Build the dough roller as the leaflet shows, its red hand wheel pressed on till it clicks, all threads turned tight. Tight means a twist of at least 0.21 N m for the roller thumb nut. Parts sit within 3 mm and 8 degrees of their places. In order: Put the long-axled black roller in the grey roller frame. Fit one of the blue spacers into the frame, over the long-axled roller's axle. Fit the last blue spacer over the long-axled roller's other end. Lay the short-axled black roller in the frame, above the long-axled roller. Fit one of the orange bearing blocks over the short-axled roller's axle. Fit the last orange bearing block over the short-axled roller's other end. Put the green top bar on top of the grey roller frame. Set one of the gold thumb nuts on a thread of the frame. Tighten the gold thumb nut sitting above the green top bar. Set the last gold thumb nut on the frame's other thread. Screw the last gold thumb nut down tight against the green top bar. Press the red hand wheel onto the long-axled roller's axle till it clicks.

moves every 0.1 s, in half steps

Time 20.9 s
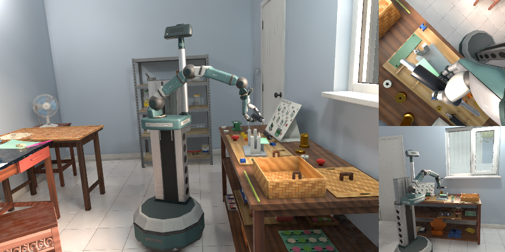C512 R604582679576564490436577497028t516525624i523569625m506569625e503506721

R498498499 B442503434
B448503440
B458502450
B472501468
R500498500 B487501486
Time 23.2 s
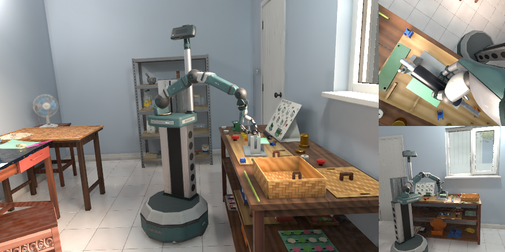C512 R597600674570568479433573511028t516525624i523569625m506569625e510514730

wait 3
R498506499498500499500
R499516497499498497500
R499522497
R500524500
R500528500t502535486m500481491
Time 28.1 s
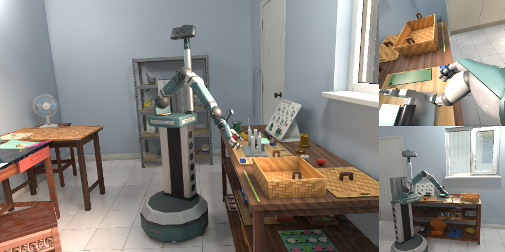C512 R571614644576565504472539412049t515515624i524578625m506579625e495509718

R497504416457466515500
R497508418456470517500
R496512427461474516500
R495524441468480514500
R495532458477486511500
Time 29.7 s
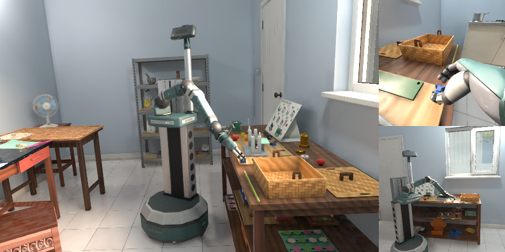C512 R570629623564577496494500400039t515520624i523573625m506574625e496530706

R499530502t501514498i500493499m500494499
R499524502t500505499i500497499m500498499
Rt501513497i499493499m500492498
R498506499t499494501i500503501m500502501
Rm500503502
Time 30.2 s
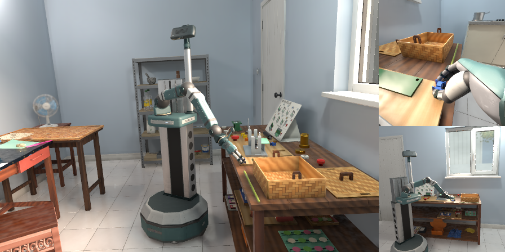C512 R570633623564576496494500400027t516527623i523569625m507568624e497534705

Rt499491502i501505501m500505503
Rt500503501i500495500m500499502
Rt500506500i500494500m500498501
Rt500507500i500493500m500497501
Rt500506500i500494500m500496501
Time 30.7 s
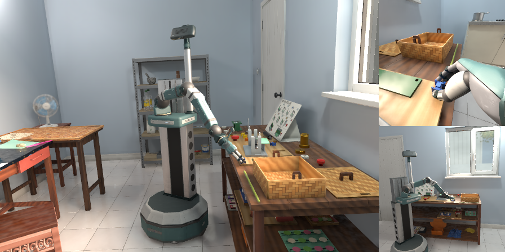C512 R570632623565576496494499400024t515527625i524566626m507567625e497533705

Rt500501500i500496500
Rt500502499m499500500
Rt501508498i499496499m499498499
Rt501514496i499494498m499496498
R501504504t502515496i499493497m499494498
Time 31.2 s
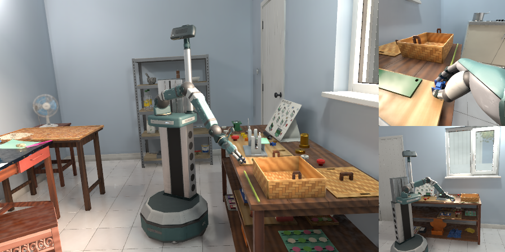C512 R570632623565576495494499400021t515529624i524564626m507566625e497533705

R501494504i499492497
R501480504i499491497m499493498
R500462500t501511497i499492498m500495498
R496452499t501510498i499494499m500496499
R482452490499502502500
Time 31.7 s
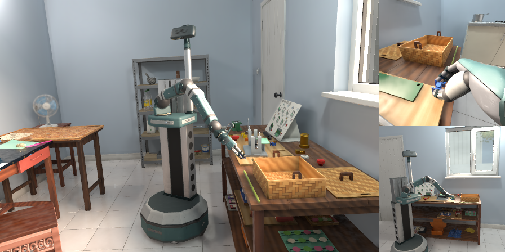C512 R569625623564577496494500400021t515529624i524564626m506565625e496528706

R463456479500506500500
R435472467502510501500
R412486455500514500500
R394498451500518500500
R384498449500520500500
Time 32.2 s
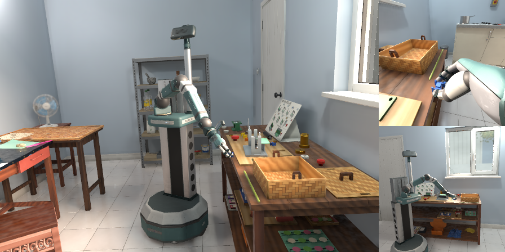C512 R548620612563577488481500402021t515529625i524564626m506566625e487522704

R379500452500520500500
R376500455500520500500
R372500460500520500500
R370500466500520500500
R369500469500520500500
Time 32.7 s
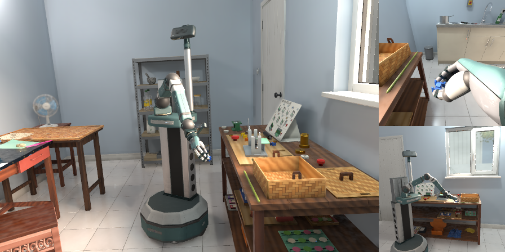C512 R515620601560577476463500407021t515529625i524564626m506566625e474518699

R371500474500520500500
R369500480500520500500
R367500486500522500500
R365500491500522500500
R366500496500522500500
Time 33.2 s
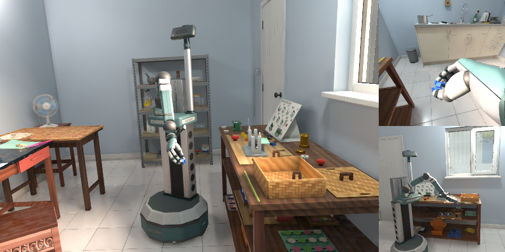C512 R481620597554576465446500416021t515529625i524564626m506566625e459515697

R367498500500520500500
R367500505502520501500
R367500511500522500500
R368500515500522500500
R369500522500522500500
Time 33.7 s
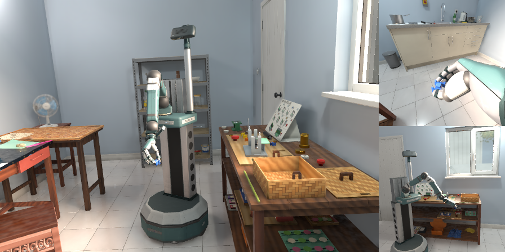C512 R447620599547576455431500428021t515529625i524564626m506566625e445512698

R370500527500522500500
R370500533499522502500
R371500538499522502500
R374500545500522500500i499493498
R377500550502522501500t501511497m500495498
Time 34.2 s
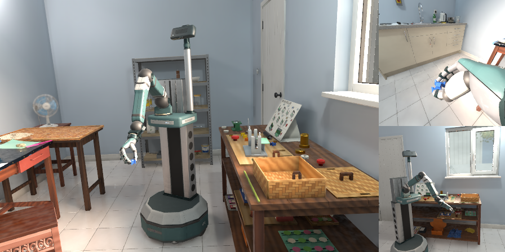C512 R414620608536576447417500444021t515529625i524564626m506565625e431509702

R378500553502522501500
R380500558500524500500t501510497m500496498
R382498565500524500500t501511497i499493498m500495499
R385500570500524500500m500496499
R390500574500524500500t501512497m500495499
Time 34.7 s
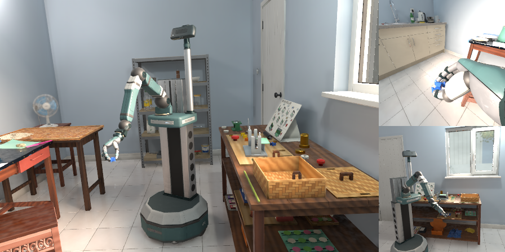C512 R383620624525576440407500462021t515529624i524564626m507565625e418506709

R393500577500524500500t501513497i499492498m499495498
R397500583500524500500t501512497i499493498
R400500588499524502500t501511497m499496498
R404500594502524501500t502512497m500495498
R407500597502524501500t502514497i499492498
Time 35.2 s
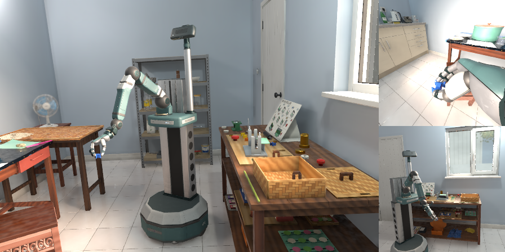C512 R356619646511576437401501483021t515528624i524564626m506565625e406504718

R412500601500524500500t502514496
R417500605500524500500
R422500608500526500500
R427500612500526500500
R432500616500526500500
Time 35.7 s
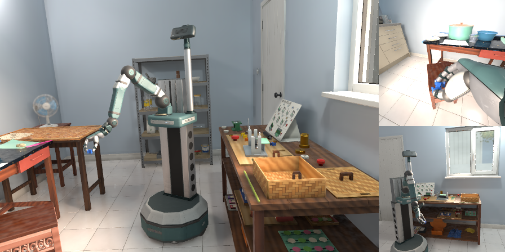C512 R336619674496576435400501506021t515529624i524564626m507565625e397502730

R439500621502526501500
R445500623502526501500
R450500625500526500500
R457500625500526500500
R462500627499526502500
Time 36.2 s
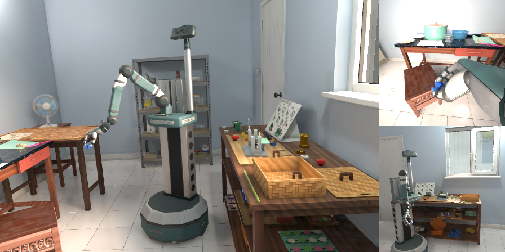C512 R322619706481576438405501530021t515529624i524564626m507565625e391500744

R469500631502526501500
R476500631502528501500
R483500634500528500500
R490500632500528500500
R495500623500526500500
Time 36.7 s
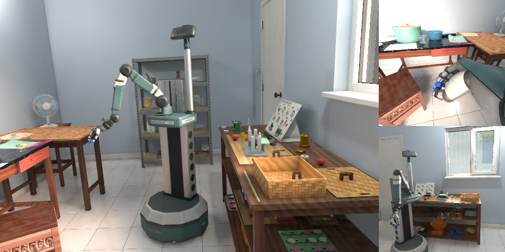C512 R317619739466576444415500552021t515529624i524564626m507565625e388498759

R500500610502522501500
R503500584502518501500
R504500556500512500500
R502500530t501511497
Rt501509498i499493498m500496499
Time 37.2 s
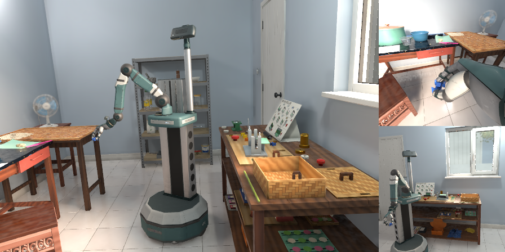C512 R317619755460576449421500562021t515528624i524564626m507565625e388497767

R501500504500500500500
hold
R500500500500500500500t502510498i499494498
hold
hold
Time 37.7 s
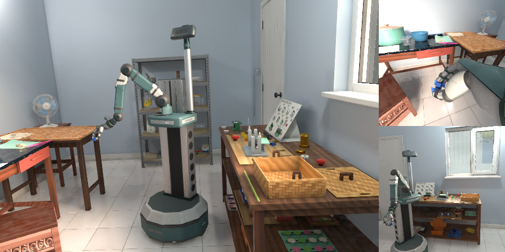C512 R317619756460576449422500562021t515528625i524564626m507565625e388497768

hold
hold
R500502500
hold
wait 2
B497500502
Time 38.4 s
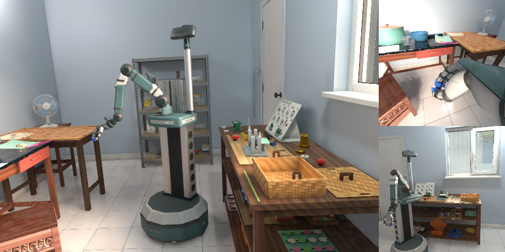C512 R317620756460576449422500562021t515528625i524564626m507565625e387497768

B487500509
B473500519
B459499529
R502498501 B448498537
R503498499 B441498541
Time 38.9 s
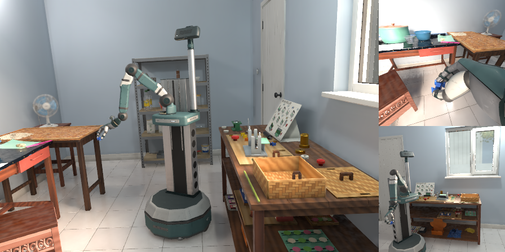C512 R328620758464576446417500556021t515528625i524564626m507565625e397497776

B439498541
B440498541
B444498539
B452498533
B464499525
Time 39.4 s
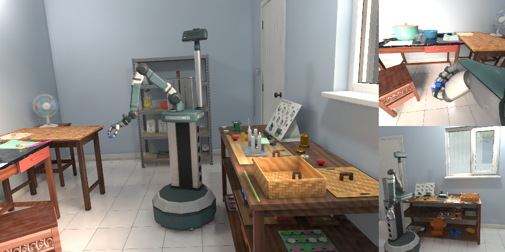C512 R347619767472576441410500543021t515528625i524564626m507565625e412497794

B478499514
R496502499 B492500505
B500500504
B501500509
B500500516
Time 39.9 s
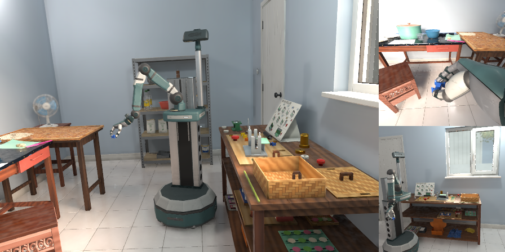C512 R350620768474576441408500540021t515528625i524564626m507565625e415497797

B500500522
R503500499 B500500528
B500500534
B500500540
B500500545
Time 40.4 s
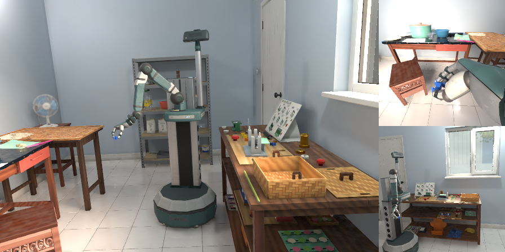C512 R358619754481576438404500529021t515528625i524564626m507565625e419497791

B500500550
R501500498 B500500555
B500500560
B500500564
B500500568
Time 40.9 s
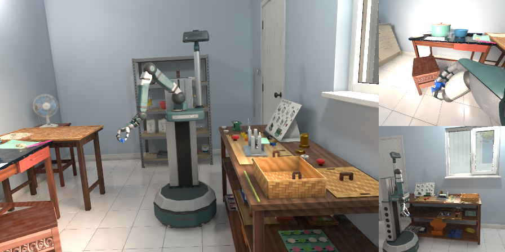C512 R376620731494576435400500509021t515528625i524564626m507565625e428497780

B500500572
B500500575
B500500578
B500500581
B500500583
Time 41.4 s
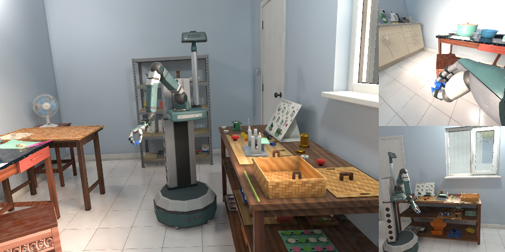C512 R408620707512576436402500481021t515528625i524564626m507565625e444497768

B500500585
B500500587
B500500588
R503500499 B500500588
B500500588
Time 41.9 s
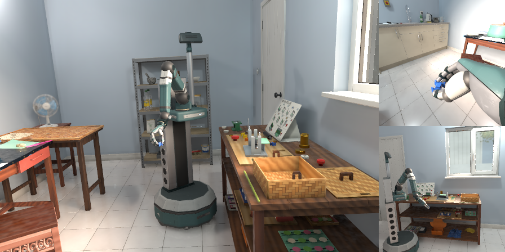C512 R450620692532576444413500451021t515528625i524564626m507565625e465497761

R502500501500500500500 B500500588
R500498500 B500500587
R500498500 B500500586
B500500584
B500500582
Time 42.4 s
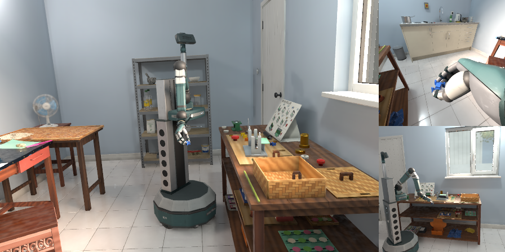C512 R495619690548576456433500426021t515528625i524564626m507565625e488497761

B500500579
R500500500 B500500577
B500500573
Rt500511497 B500500569
R500500500 B500500565
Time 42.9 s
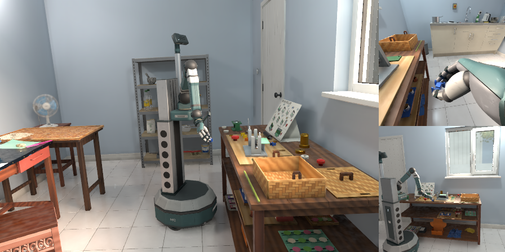C512 R532619700558576471456500410021t515528625i524564626m507565625e506497766

B500500562
B500500557
R500500500 B500500552
B500500546
B500500541
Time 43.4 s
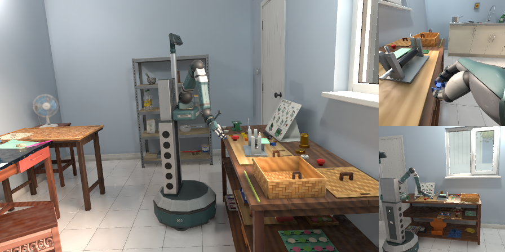C512 R557619714563576484475500403021t514528624i524564626m507565625e518497773

B500500536
R500500500t502510498m499496498 B500500530
B500500524
R498500499 B500500518
B500500512
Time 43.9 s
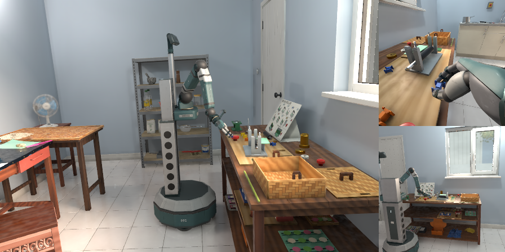C512 R569620723564576490485500401021t515528625i523563626m506565624e524497778

B500500506
hold
hold
hold
B506500500
